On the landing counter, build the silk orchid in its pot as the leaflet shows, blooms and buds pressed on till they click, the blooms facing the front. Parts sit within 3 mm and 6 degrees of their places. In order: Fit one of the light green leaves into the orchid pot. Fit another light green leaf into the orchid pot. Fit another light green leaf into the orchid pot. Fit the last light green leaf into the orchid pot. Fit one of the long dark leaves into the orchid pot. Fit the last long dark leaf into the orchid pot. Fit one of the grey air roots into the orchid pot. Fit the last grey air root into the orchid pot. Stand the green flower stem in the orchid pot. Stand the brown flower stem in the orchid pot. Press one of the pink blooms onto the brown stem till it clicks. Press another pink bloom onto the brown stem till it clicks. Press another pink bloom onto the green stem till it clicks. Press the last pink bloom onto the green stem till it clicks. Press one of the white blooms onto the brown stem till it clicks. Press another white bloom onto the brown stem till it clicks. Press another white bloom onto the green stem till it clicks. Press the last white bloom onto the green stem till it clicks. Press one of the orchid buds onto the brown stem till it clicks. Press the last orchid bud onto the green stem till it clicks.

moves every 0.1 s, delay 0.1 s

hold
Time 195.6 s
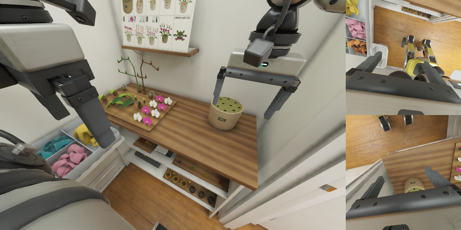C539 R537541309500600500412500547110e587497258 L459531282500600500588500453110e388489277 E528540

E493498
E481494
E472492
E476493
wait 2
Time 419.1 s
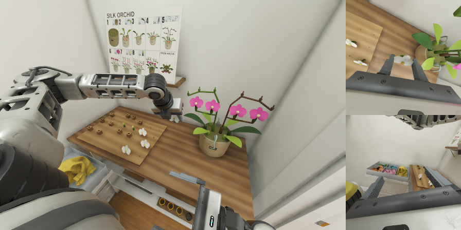C535 R488582279406498533531459586110e591587210 L501572351528586543595483473046e413524325 E533535

L533467474e535479514
L535467476e538478512
L537467479499500500500
L539468481499500501500
L541470484499501501500
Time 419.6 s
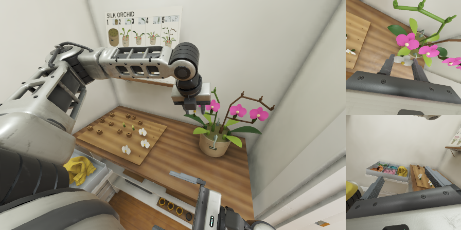C535 R488582280406498533531459586110e591587210 L518556340527587541595483473046e430514330 E533535

L544471488499501501500
L546473493
L548476497499500500500e548483492
L549479501499500500500e547485489
L550482506
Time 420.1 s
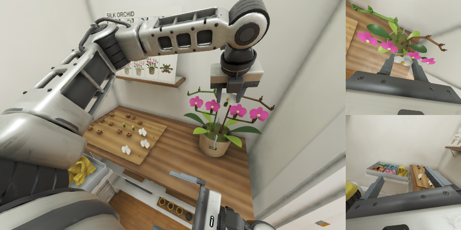C535 R488582280406498533531459586110e591587210 L543541335525589538595485473046e457504329 E533535

L551486510500500500500
L550489513
L545493514
L538496513
L527499510
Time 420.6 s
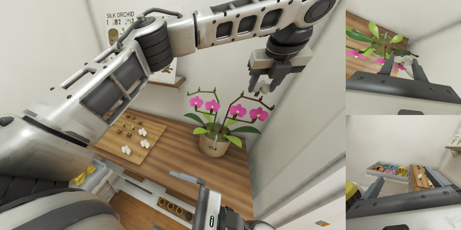C535 R488582280406498533531459586110e591587210 L569535341524590537595485474046e483502320 E533535

L516501507
L506501505
hold
hold
hold
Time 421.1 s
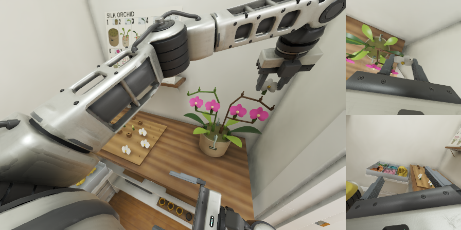C535 R488582279406498533531459586110e591587210 L575535343525589538595485473046e492503315 E533535

hold
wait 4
L500502499501500499500
L500503498501500498500
hold
L499501500
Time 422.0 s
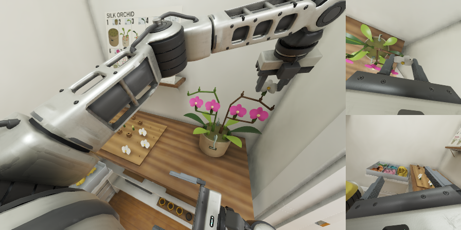C535 R488582279406498533531459586110e591587210 L575535343526588539595484473046e491503316 E533535

L500502499
L500503500
L500504500
L500504500
hold
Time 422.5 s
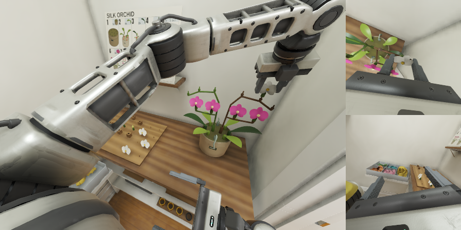C535 R488582279406498533531459586110e591587210 L575537343526588539595483473046e490504317 E533535

hold
hold
L500503500
L500506501
L500508501
L500508500e498500501
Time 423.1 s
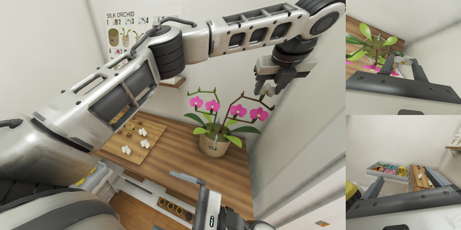C535 R488582280406498533531459586110e591587210 L575539343527588539595483473046e490505318 E533535

L500511500
L500512501
L499512502
L498510503
L497505504
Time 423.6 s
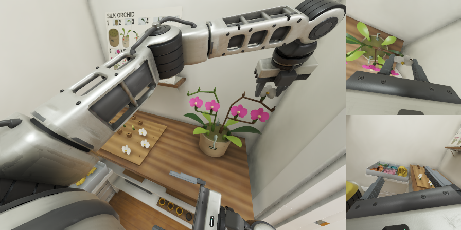C534 R488582280406498533531458586110e591587210 L576540342528587540594482473046e490505318 E533535

L497500504
L497498503
L498497502
hold
hold
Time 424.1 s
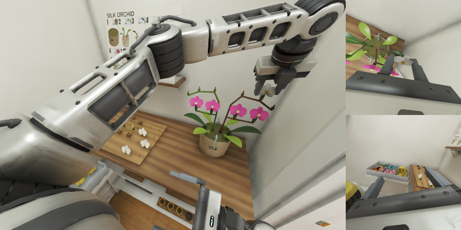C535 R488582279406498533531459586110e591587210 L575538343527588538595482473046e490504317 E533535

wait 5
L499499500
hold
hold
hold
L499503500
L499506500
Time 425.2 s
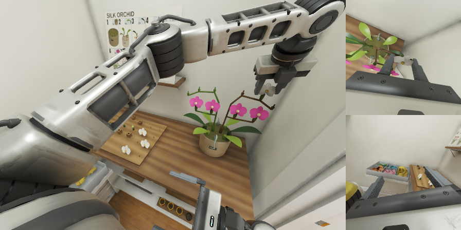C535 R488582280406498533531459586110e591587210 L575538343527588538595482473046e489504318 E533535

hold
hold
L499502501
L499501501500500501510
L499500501501500501507
hold
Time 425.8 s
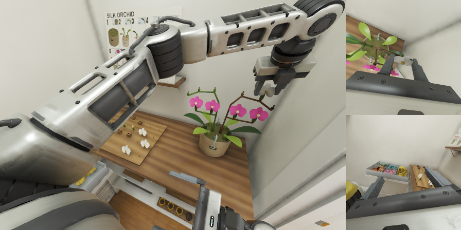C535 R488582280406498533531459586110e591587210 L575539343527588539595483473056e489505318 E533535

hold
hold
hold
hold
L498491496
L495483492
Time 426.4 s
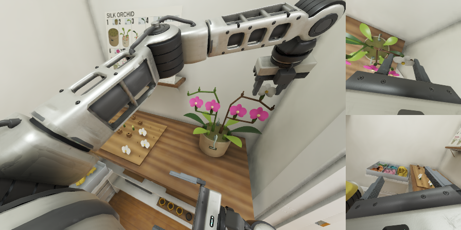C535 R488582279406498533531459586110e591587210 L575539343527588540595483473053e489504318 E533535

L493482491
L490487492
L480495495500501501500
L469502497500502502500e470496515
L458510501501502503500e460498518
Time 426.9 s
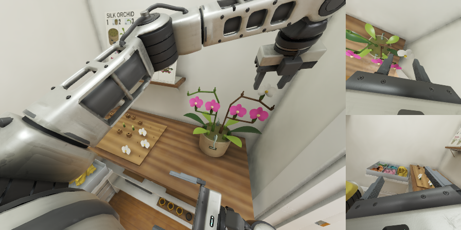C535 R488582280406498533531459586110e591587210 L569532339526588540595484472053e484501319 E533535

L451516503501502503500
L449521505501502504500
L450523505501502504500
L451524505501502504500
L451525505501502504500e456510507
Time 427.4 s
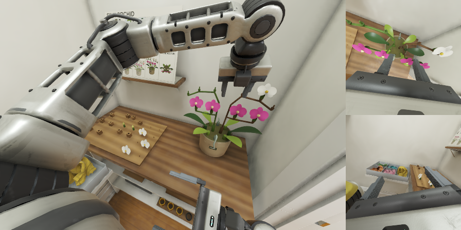C535 R488582279406498533531459586110e591587210 L541542340523588541594490468053e455505330 E533535

L452527505501502505500
L453527505501503504503
L453529506501502504500
L453529506502502504500
L454529506501502505500
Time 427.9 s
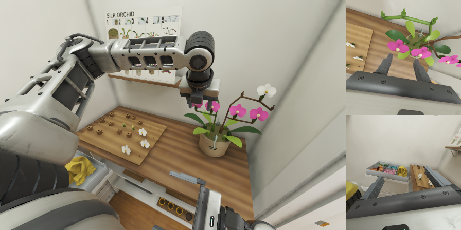C535 R488582279406498533531459586110e591587210 L517555343519589542593497464056e436511330 E533535

L455529507501502504500
L455531509501502504500e458516485
L455531510501502504500
L456530511501502504500
L457531513501502505500
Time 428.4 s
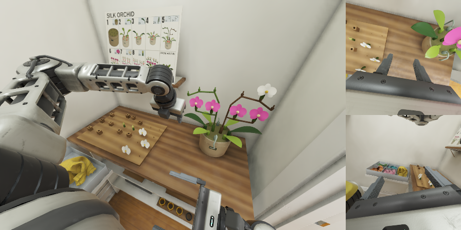C535 R488582279406498533531459586110e591587210 L492571347515589544591505460056e412521324 E533535

L458531515501502504500
L458531517501502504500
L459531520502502504500
L461531522502502504500
L462531523501502504500
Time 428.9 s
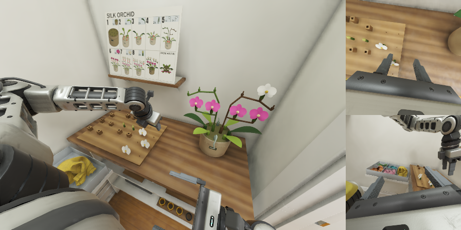C535 R488582280406498533531459586110e591587210 L469589356510589545589513456056e395530311 E533535

L464530524501502504500
L469529523501502503500
L475526520501501502500
L484519514501501502500
L493512508500501501500
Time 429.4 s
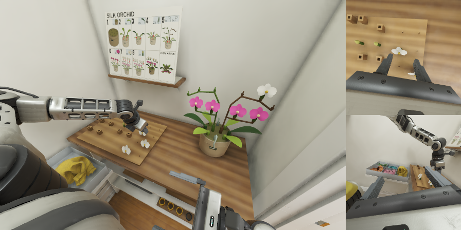C535 R488582279406498533531459586110e591587210 L451605368506588546586519453056e391533305 E533535

L498505504
hold
hold
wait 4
L501508504
L501516509500501499500
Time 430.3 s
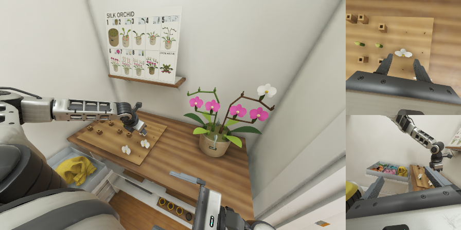C535 R488582280406498533531459586110e591587210 L449608370506588546586520452056e392533307 E533535

L501520511
L501520510
L501514507
L501509504
L500504502
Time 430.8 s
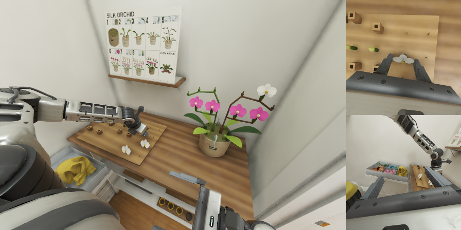C535 R488582279406498533531459586110e591587210 L450618375507588546585519452056e396534311 E533535

hold
L500500500
L500500500500500500460
L500500500500500500460
L500500500500500500460
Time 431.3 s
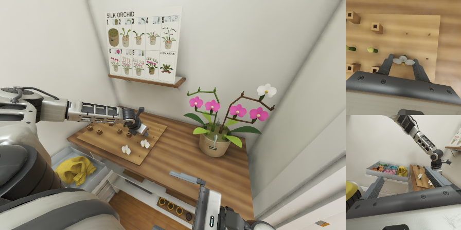C535 R488582280406498533531459586110e591587210 L450618376507588546585519452046e396534312 E533535

L500500500500500500490
L500500500500500500490
L500500500500500500490
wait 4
L500491499
L500480498
L503471496
L507466493499499501500
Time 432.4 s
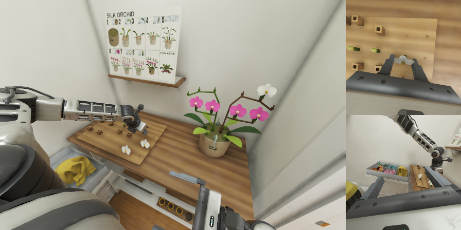C535 R488582280406498533531459586110e591587210 L450611375507588546585519452046e394533309 E533535

L517462488
L526460483499500501500
L532461479
Re500500500 L535464478499500501500e513490514
L536466478e518487518
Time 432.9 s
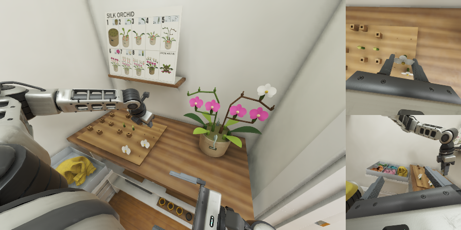C535 R488582280406498533531459586110e591587210 L464590365505589545585519452046e396530312 E533535

L536465479e522486519
L537466478499500501500
L537465479
L537466480499500501500
L538466480
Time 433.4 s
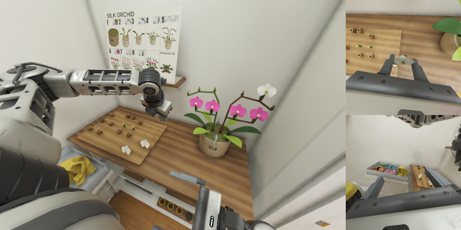C535 R488582279406498533531459586110e591587210 L482573355504590544585520452046e407524320 E533535

L538465482499500501500
L539465483e540475513
L540466485e542473509
L541467486499500501500e544474506
L543468489e546477503
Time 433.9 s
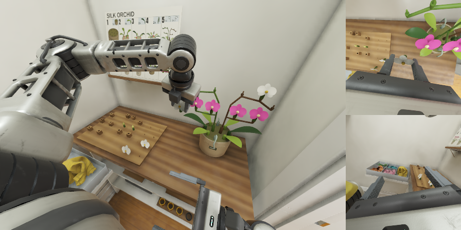C535 R488582280406498533531459586110e591587210 L504554345502590543585521452046e428511329 E533535

L545470492e547479499
L546472495499501500500e547481496
L547474498
L549477502500500500500
L551480505500500501500
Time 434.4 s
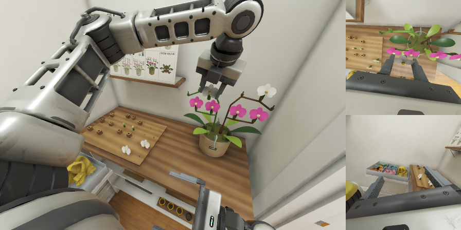C535 R488582280406498533531459586110e591587210 L532537343501591541585521451046e460499327 E533535

L551484508
L550488511
L544493512
L536498510500500500500
L524503508
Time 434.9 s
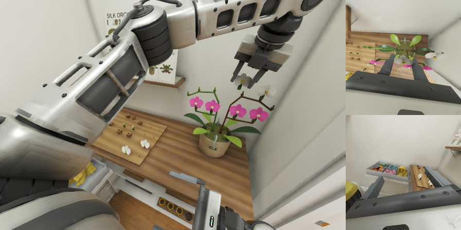C535 R488582280406498533531459586110e591587210 L555531347500591540584522451046e483498318 E533535

L512506506
L504505504
hold
hold
hold
hold
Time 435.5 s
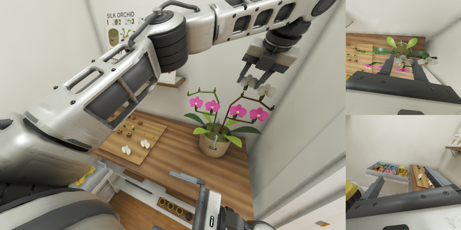C535 R488582280406498533531459586110e591587210 L560533349500591541584522451046e491500314 E533535

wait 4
L500502500502500500500
L500503501503500501500
L499503501
hold
L500501500
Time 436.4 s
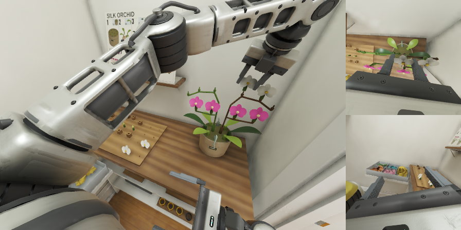C535 R488582280406498533531459586110e591587210 L560534349499590543584524452046e491500315 E533535

L500502500
L500504500
L500505500
hold
hold
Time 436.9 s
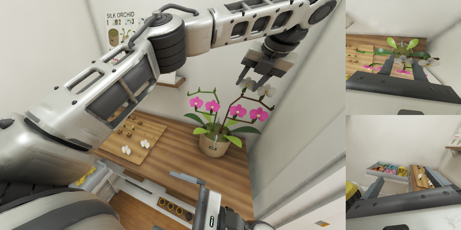C535 R488582279406498533531459586110e591587210 L560536349499590543584524452046e490501315 E533535

hold
L500503500
L500506501e498499500
L500508501
L500508499
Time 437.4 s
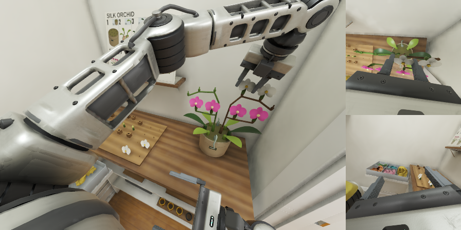C535 R488582280406498533531459586110e591587210 L560537349499590543584524452046e490501316 E533535

L501511500
L501513501
L501512501499500501500
hold
L500507502
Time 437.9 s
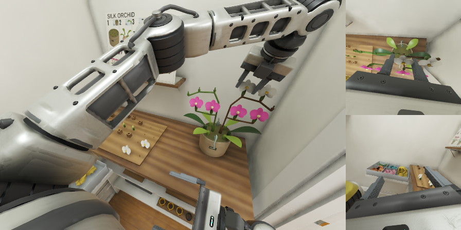C534 R488582280406498533531458585110e591587210 L560537349499589545584525452046e490501316 E533535

L499502503
L499499502
L499498501
L500498500
hold
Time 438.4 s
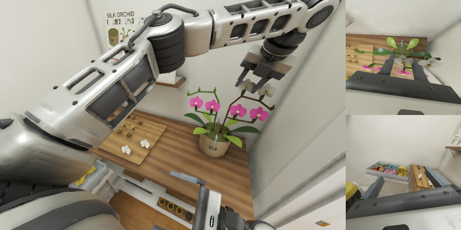C535 R488582279406498533531459586110e591587210 L559537349499590543584524452046e490501315 E533535

hold
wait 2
L500502500
L500505500
L500505501
L501504501
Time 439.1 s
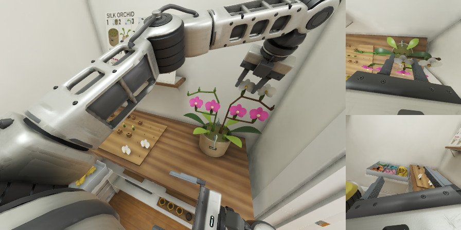C535 R488582280406498533531459586110e591587210 L559537349499590544584525452046e490501316 E533535

L501502501
L501501500500500500510
L500501500500500500507
L500500500
hold
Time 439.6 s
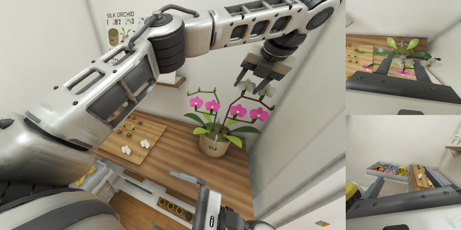C535 R488582280406498533531459586110e591587210 L559537349498590544584525452053e490501316 E533535

hold
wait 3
L500492496
L500483492
L498480490
L495483491
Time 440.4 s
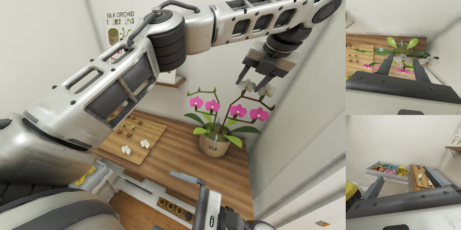C535 R488582280406498533531459586110e591587210 L559532347499590544584525452053e490498314 E533535

L488490493
L480498495
L468509496499500499500e464497520
L459519498e455500523
L456525500
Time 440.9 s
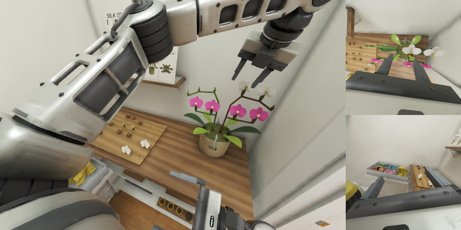C535 R488582280406498533531459586110e591587210 L551530344499590544584524452053e480496319 E533535

L456528500
L457530501499499500500
L457531502
L457532502
L458532502499500500503
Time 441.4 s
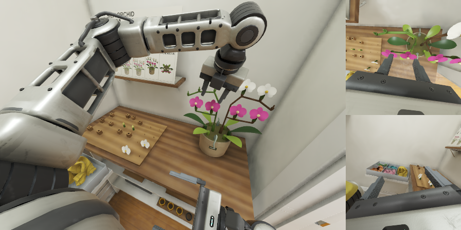C535 R488582279406498533531459586110e591587210 L527545344500590543585523452053e455502329 E533535

L459533502
L458533503499499500500e458517500
L459533503e458517497
L460533503499500500500e458519494
L460534502499500500500e459520491
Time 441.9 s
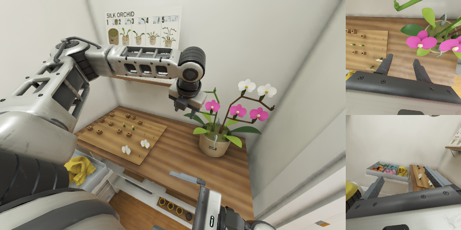C535 R488582279406498533531459586110e591587210 L504563345500591542585522452056e432512330 E533535

L460534503
L460534502
L461535502499500499500
L461535502
L461535502
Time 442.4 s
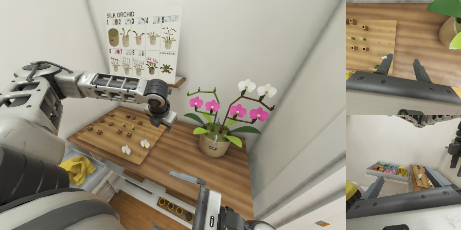C535 R488582279406498533531459586110e591587210 L480584346502591541585520452056e405526320 E533535

L463536502500499500500
L464536503
L468533503
L475528503499500500500
L484521503
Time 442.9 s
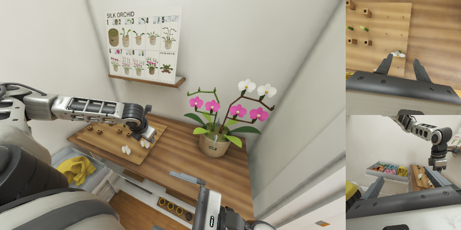C535 R488582279406498533531459586110e591587210 L462601347501591541586520452056e394532309 E533535

L492513503
L497506502
hold
hold
hold
